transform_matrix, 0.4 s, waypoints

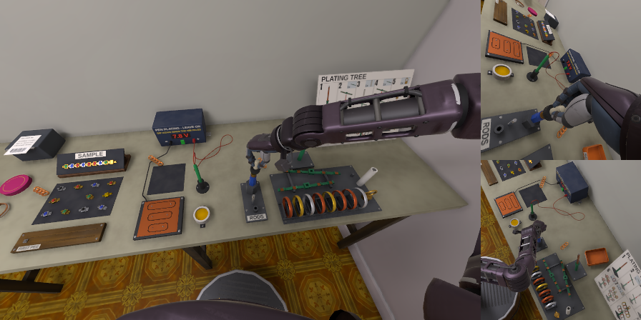R 433 1 174, 0 0 -100, 50 86 0, 6, tips 13 30 104, 20 48 105, 5 50 106, -8 33 49, -18 33 44. Base. Head 7 51. Camera 128 9 561, 63 8 -78, 13 -99 0
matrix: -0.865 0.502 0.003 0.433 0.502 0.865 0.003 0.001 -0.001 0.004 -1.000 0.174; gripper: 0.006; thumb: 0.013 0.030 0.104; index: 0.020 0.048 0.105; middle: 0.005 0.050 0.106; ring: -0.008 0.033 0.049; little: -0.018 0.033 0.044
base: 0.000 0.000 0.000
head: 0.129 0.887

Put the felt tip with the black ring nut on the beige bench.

matrix: -0.865 0.502 0.002 0.428 0.502 0.865 0.001 -0.006 -0.001 0.002 -1.000 0.199; gripper: 0.000; thumb: 0.015 0.045 0.098; index: 0.018 0.040 0.102; middle: 0.005 0.040 0.101; ring: -0.008 0.034 0.048; little: -0.018 0.034 0.043
